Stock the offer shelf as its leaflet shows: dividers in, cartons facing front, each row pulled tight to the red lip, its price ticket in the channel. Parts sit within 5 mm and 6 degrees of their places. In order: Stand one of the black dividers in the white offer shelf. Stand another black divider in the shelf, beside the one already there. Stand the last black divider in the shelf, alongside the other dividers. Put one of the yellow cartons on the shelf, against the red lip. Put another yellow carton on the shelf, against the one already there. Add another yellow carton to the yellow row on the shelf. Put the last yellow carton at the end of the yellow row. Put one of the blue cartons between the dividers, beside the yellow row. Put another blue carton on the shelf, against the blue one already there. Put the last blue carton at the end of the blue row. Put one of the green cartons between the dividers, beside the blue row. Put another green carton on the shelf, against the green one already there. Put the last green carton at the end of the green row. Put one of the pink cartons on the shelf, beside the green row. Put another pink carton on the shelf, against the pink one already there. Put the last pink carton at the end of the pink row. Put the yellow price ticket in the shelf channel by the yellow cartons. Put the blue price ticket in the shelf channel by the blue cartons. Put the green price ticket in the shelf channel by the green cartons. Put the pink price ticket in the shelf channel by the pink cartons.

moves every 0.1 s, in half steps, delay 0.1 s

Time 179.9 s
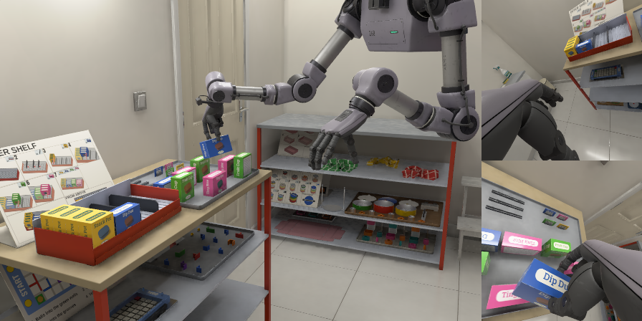C514 R469588679525595484453526584024t514519624i523572626m505545563r488542556l472540551e551539669 L556573527500600500596500528096t515512623i526395624m505394625r484394622l460398603e647555563

B549498546
B557498553
B563498559
B567498562
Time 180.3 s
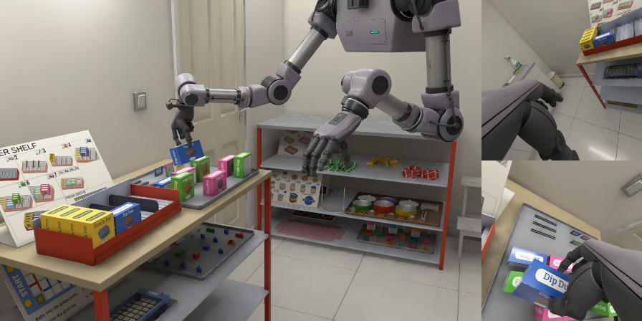C514 R439588648528595489440526576024t514519624i523572626m505545563r488542556l472540551e521539650 L548573510500600500591500542096t515512623i526395624m505394625r484394622l460398603e633555560

B566498562
B565498562
B564498561
B558498554
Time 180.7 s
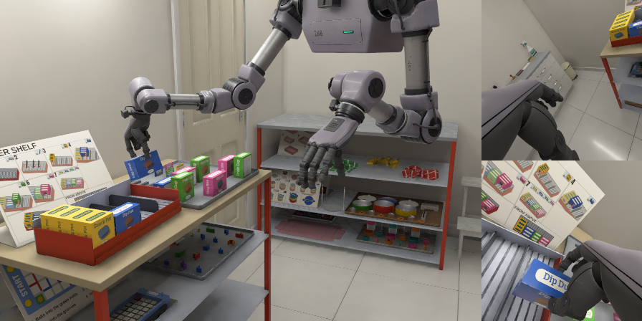C514 R413588610529595493429526565024t515519624i523572626m505545563r488542556l472540551e497539629 L543573492500600500583500556096t515512623i526395624m505394625r484394622l460398603e621555555

B552498549
B543499540
B533499531
B521499520
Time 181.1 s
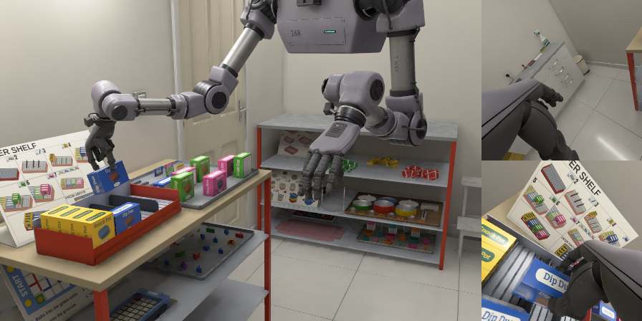C514 R395588572530595497420526554024t515519624i523572626m505545563r488542556l472540551e473539600 L541573474500600500573500568096t515512623i526395624m505394625r484394622l460398603e607555548

B509499509
hold
hold
R500500500
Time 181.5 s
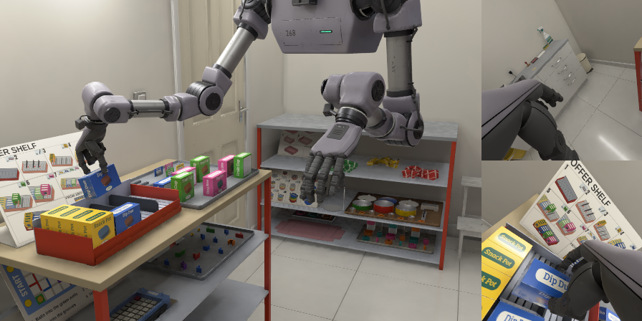C514 R394588569530595498419526553024t515519624i523572626m505545563r488542556l472540551e471539597 L541573473500600500572500569096t515512623i526395624m505394625r484394622l460398603e606555547

hold
hold
hold
R503526495
R507552492502502500500
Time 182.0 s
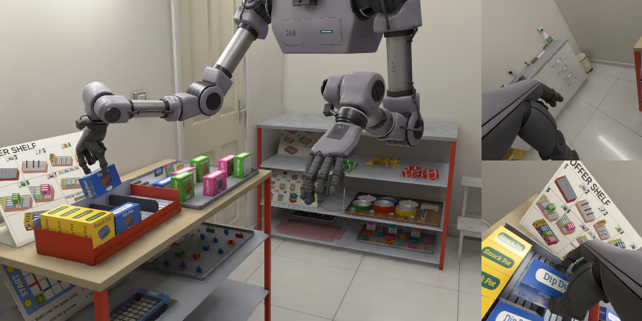C514 R394588569530596498419526553024t515519624i523572626m505545563r488542556l472540551e471539597 L541573473500600500572500569096t515512623i526395624m505394625r484394622l460398603e606555547

R511568492
R508564490
R504548489500500500500
R501530487498500500500
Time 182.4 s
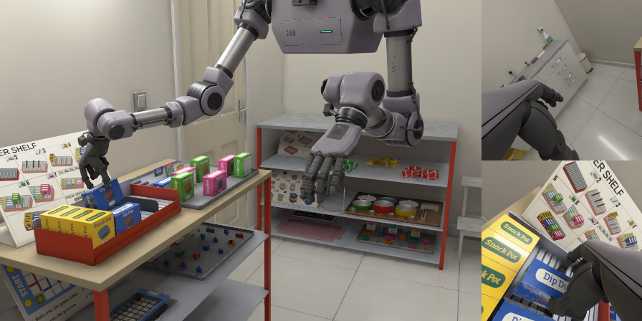C514 R395600567530595499420526554024t515519624i523572626m505545563r488542556l472540551e472539595 L541573473500600500572500569096t515512623i526395624m505394625r484394622l460398603e606555547

R502530498491500504500
R508546511485500507500
R513548514487502507500
R513534505491502504500t501510498i499490498r500501499
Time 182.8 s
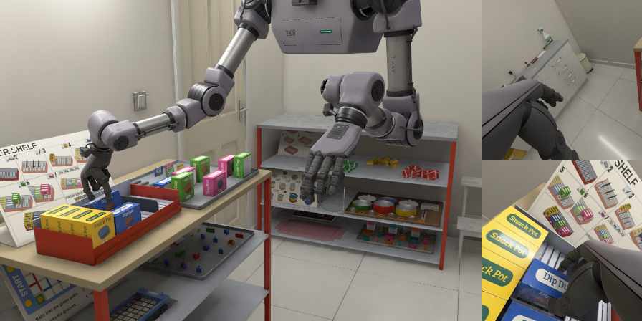C514 R397610567528596492419528552024t515519624i523572626m505545563r488542556l472540551e475542597 L541573473500600500572500569096t515512623i526395624m505394625r484394622l460398603e606555547

R508518498t500503500i500497500r500501500
Rt500499500i500501500r500499500
R502500500r500499501
Rt501499500i500501500
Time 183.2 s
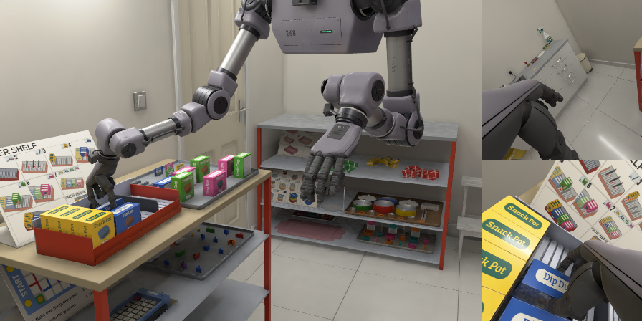C514 R398613567526596489419528552026t514518624i523573626m505545563r488543556l472540551e476543598 L541573473500600500572500569096t515512623i526395624m505394625r484394622l460398603e606555547

hold
Rt500497500i500503500
Rt500496500i500504500
Rt500497500m500500501
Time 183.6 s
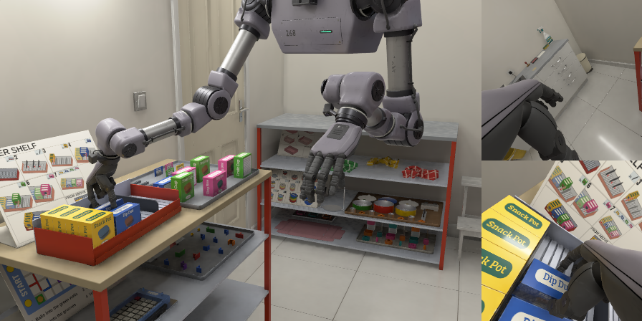C514 R398613567526596489419528552028t515517624i523575626m505545563r488542557l472540551e476543598 L541573473500600500572500569096t515512623i526395624m505394625r484394622l460398603e606555547

hold
R500500502
hold
hold
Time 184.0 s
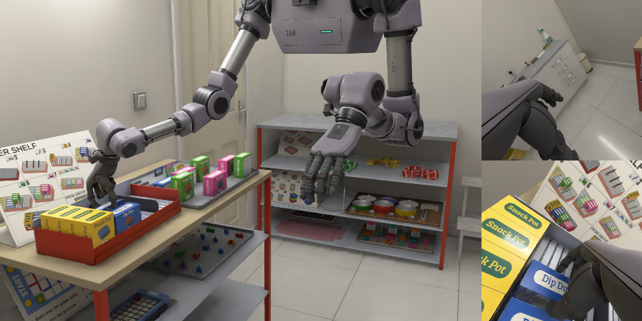C514 R398613567526596489419528552032t515514624i523578626m505545564r488542557l472540551e477543598 L541573473500600500572500569096t515512623i526395624m505394625r484394622l460398603e606555547

Rt500499500
hold
R500498500
R500492500
R500486500
R500482500
R504482507500492502500
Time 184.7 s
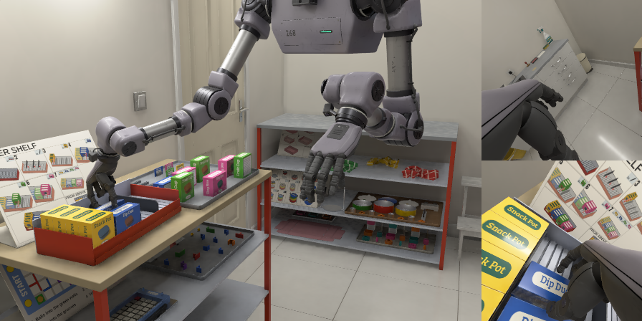C514 R398611567526596489419528552033t515513624i523578626m505545564r488542557l472540551e477543599 L541573473500600500572500569096t515512623i526395624m505394625r484394622l460398603e606555547

R508480519500480502500t500501500m500499504r500499504l500499504
R514488540501460504500m500500506r500499505
R520494557502440508500m500500506r500499506l500499505
R527502572500428508500m500500506r500499505l500499505
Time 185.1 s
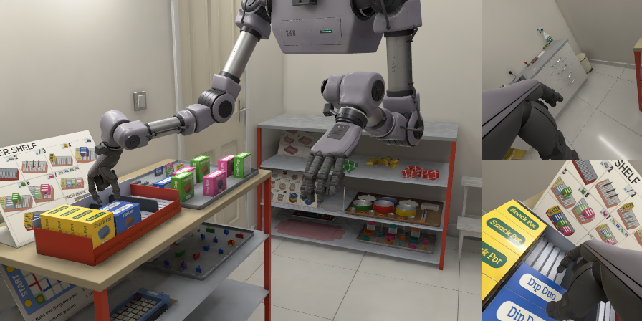C514 R400608573525597495409525534032t515514624i523578626m505544568r489541561l473539555e483549611 L541573473500600500572500569096t515512623i526395624m505394625r484394622l460398603e606555547

R528502578500422508500m500499505r500499504
R527502578498422509500
R528502578496422509500l500500501
R529502580493424508500r500500501
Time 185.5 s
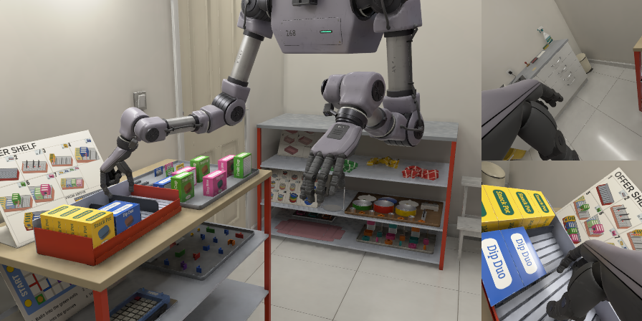C514 R405608588519598507403520486032t515514624i523578626m505543574r489540565l473538559e489552631 L541573473500600500572500569096t515512623i526395624m505394625r484394622l460398603e606555547

R529502582491422508500
R527502580491422506500
R529502580491422504500
R527500582489422504500
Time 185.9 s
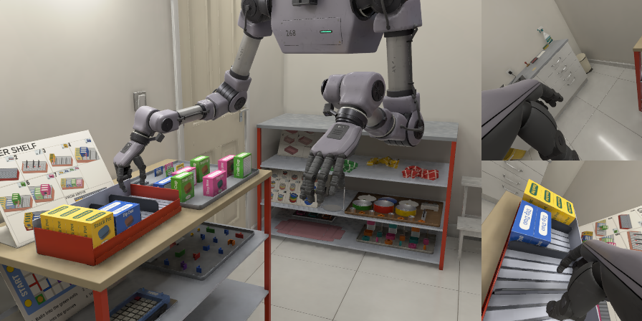C514 R412609607507599510430512429031t515514624i523578626m505543574r489540566l473538559e489538668 L541573473500600500572500569096t515512623i526395624m505394625r484394622l460398603e606555547

R526502585488424502500
R525502583490424500500
R523502581489424498500
R521500579489426496500
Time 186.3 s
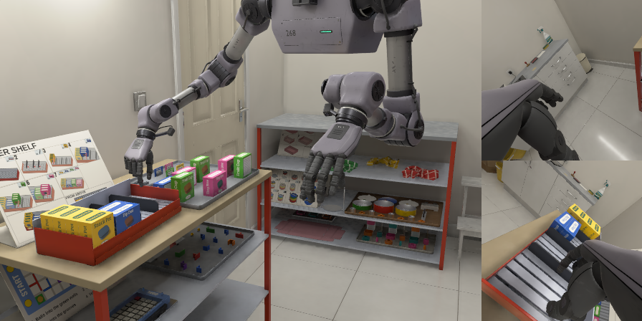C514 R418610624500600506480505402031t515514624i523578626m505543574r489540566l473538559e478518684 L541573473500600500572500569096t515512623i526395624m505394625r484394622l460398603e606555547

R521498579489426496500
R523498581489424496500
R523500581491422494500
R523500581492424491500
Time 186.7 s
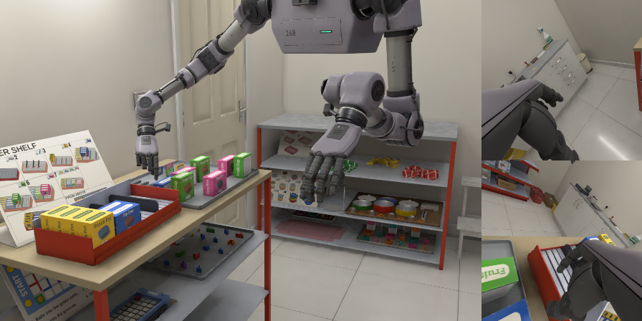C514 R422610641500600498536498407031t515514624i523578626m505543574r489540566l473538559e471514682 L541573473500600500572500569096t515512623i526395624m505394625r484394622l460398603e606555547

R525502579494426489500
R523502571496432491500
R517504554498446492500
R509504535501466494500
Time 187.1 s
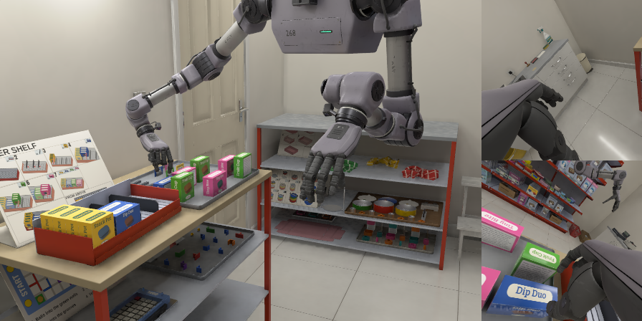C514 R427610656507600494577491437031t515514624i523578626m505543574r489540566l473538559e469520675 L541573473500600500572500569096t515512623i526395624m505394625r484394622l460398603e606555547

R505502515501486496500
hold
hold
hold
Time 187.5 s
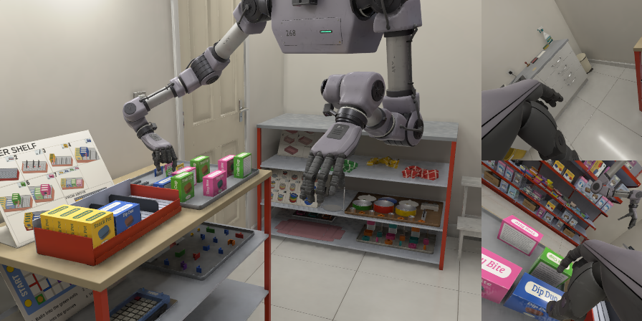C514 R428610659509599495583489445031t515514624i523578626m505543574r489540566l473538559e468522673 L541573473500600500572500569096t515512623i526395624m505394625r484394622l460398603e606555547

R496524501
R496548501
R497558496
R500552498t500502500i500498500
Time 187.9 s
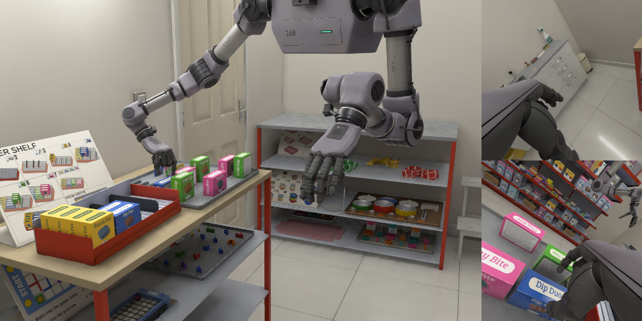C514 R428615659510599495583489445031t515514624i523578626m505543574r489540566l473538559e467526667 L541573473500600500572500569096t515512623i526395624m505394625r484394622l460398603e606555547

R500534498t500505500i499495500
R500514500i499494500
R500506502t500505500i499495500
Rt500501500
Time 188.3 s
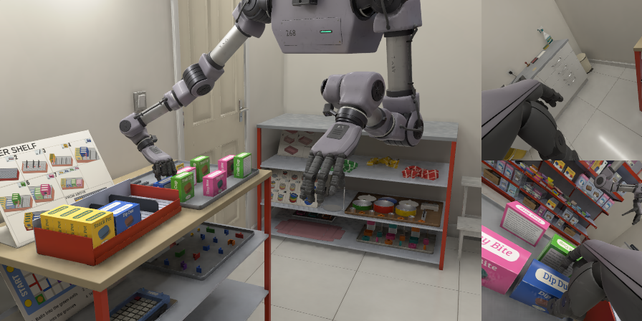C514 R428622659510599495583489445026t515518625i523574626m505543574r489540566l473538559e462530655 L541573473500600500572500569096t515512623i526395624m505394625r484394622l460398603e606555547

R500504500t501507499i499492498m500500499r500500499l500500499
Rt502514497i499486496m500500497r500500497l500500497
Rt502518496i499483495
R500500500m500500497r500500497
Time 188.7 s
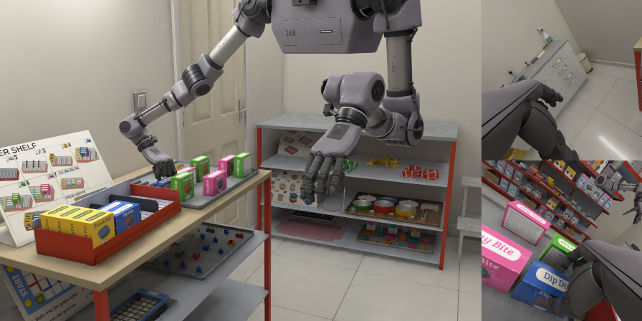C514 R428623659510599495583489445024t515519624i523573625m505543573r489540565l473538558e462530654 L541573473500600500572500569096t515512623i526395624m505394625r484394622l460398603e606555547

Ri499483496m500500497r500500497l500500498
R498496500m500500497l500500498
R498476502m500500497r500500497l500500498
R498448502m500500497r500500497l500501498
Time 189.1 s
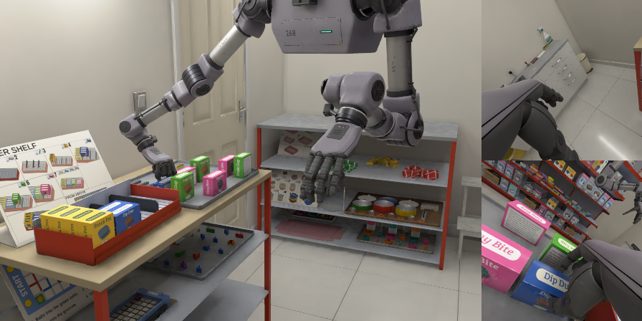C514 R428622659509599495583490445023t514520624i523572625m505544568r489540561l473538555e464529658 L541573473500600500572500569096t515512623i526395624m505394625r484394622l460398603e606555547

R500418502500502500500
R497398495500506500500t503517497m500500497r500501498l500501498
R489396478500522502500
R481414457498542502500
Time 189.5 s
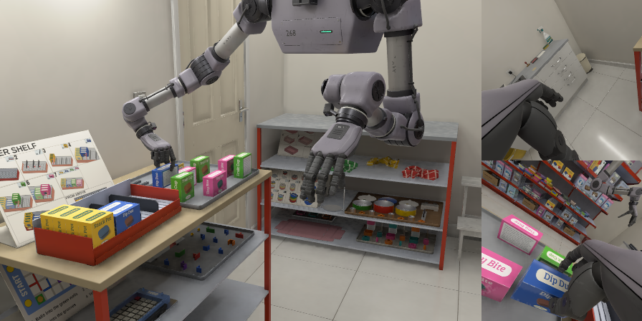C514 R427605659508600497581491442023t514520624i523572625m505544565r488540558l473539553e467513680 L541573473500600500572500569096t515512623i526395624m505394625r484394622l460398603e606555547

R475444440498558502500m500501498r500501499l500501499
R470474435499568504500
R468490433499570506500
R466494434501570506500t504515497i499485496r500501499
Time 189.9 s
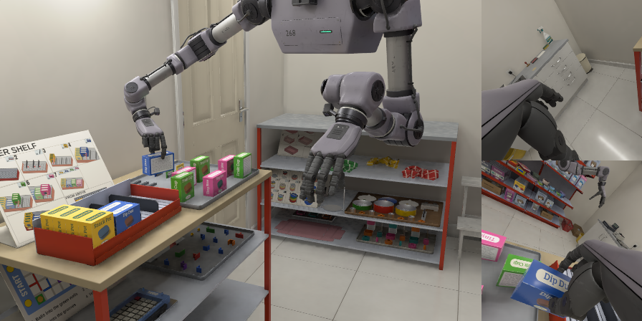C514 R422595646503600495551494414023t514520624i523572625m505545563r488542557l472540551e464497686 L541573473500600500572500569096t515512623i526395624m505394625r484394622l460398603e606555547

R465494432503572505500l500500499
R466496434505570505500t503515497r500501499
R469496441505560505500t502516497
R475496450503550504500t502517496i499484496
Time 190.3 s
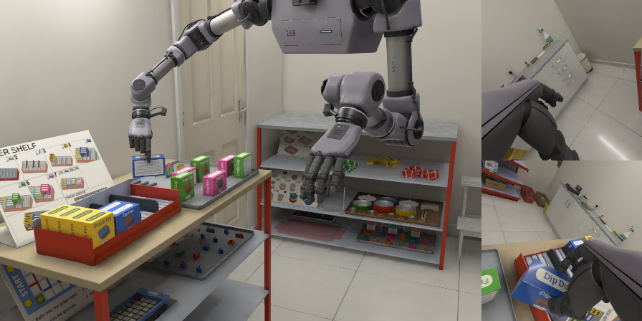C514 R415594634499600499509499400024t515519624i523572625m505545563r488542556l472540551e462491687 L541573473500600500572500569096t515512623i526395624m505394625r484394622l460398603e606555547

R476496454503546504500
R476496454501544504500
R478496452501544504500
R476496454503546504500t503517497i498483496
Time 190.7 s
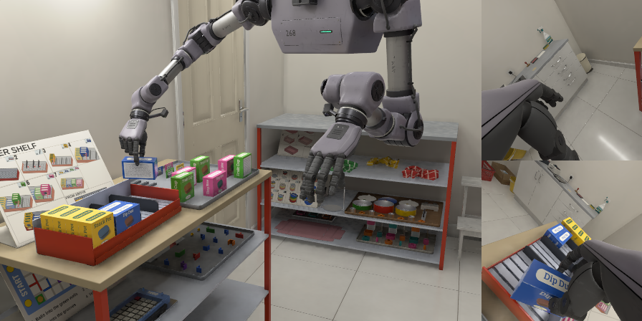C514 R410594624497600502471502404024t514520624i523572625m505545563r488543556l472540551e469501689 L541573473500600500572500569096t515512623i526395624m505394625r484394622l460398603e606555547

R471496449505552503500
R467496438507562503500
R463494432506568501500
R461494430506572501500t504516497i499485496
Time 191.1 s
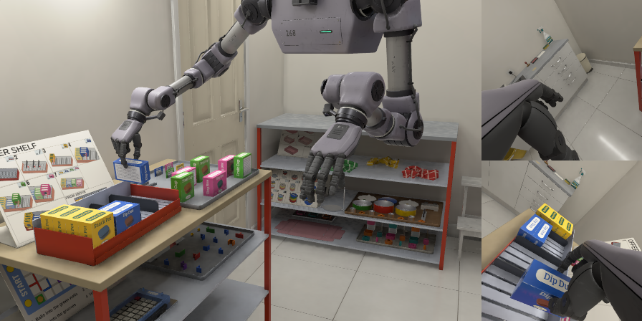C514 R405593614499600507441505419024t514519624i523572625m505545563r488543556l472540551e478520682 L541573473500600500572500569096t515512623i526395624m505394625r484394622l460398603e605555547

R459494433508572500500t504515497
R463494428508572498500i499486497
R463494430505570497500
R463494432505570497500t502516497
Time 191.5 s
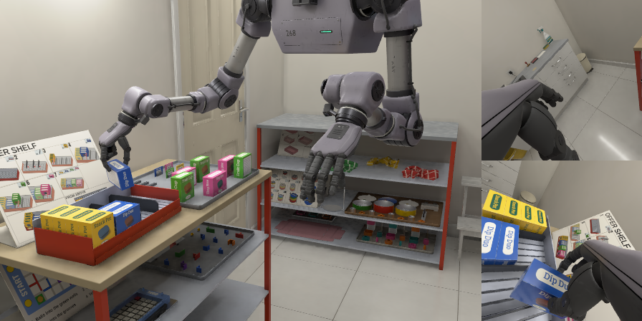C514 R398592600505599510409509459024t515519624i523572625m505545563r488543556l472540551e483544654 L541573473500600500572500569096t515512623i526395624m505394625r484394622l460398603e605555547

R463494432507570496500
R463494430507570494500
R463492430505570495500t502514498
R463492432503568495500i499486497
